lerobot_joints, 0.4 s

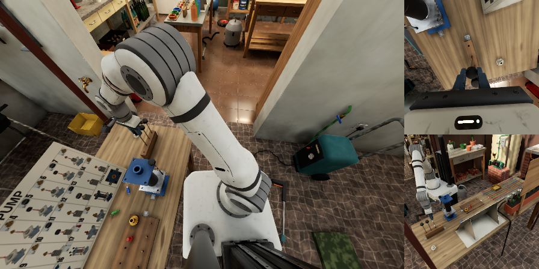R joints -56 33 99 0 49 79, 369 455 217, 0 0 -100, 40 92 0, 25. Torso joints 532. Base. Camera -8 146 788, 52 -3 -85, -5 -100 0
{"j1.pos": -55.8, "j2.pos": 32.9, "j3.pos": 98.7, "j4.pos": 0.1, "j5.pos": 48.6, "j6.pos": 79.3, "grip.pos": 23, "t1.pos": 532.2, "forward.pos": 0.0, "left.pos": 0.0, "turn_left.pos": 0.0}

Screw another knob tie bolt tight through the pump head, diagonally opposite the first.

{"j1.pos": -55.8, "j2.pos": 31.4, "j3.pos": 97.9, "j4.pos": 0.1, "j5.pos": 51.0, "j6.pos": 77.4, "grip.pos": 0, "t1.pos": 532.3, "forward.pos": 0.0, "left.pos": 0.0, "turn_left.pos": 0.0}
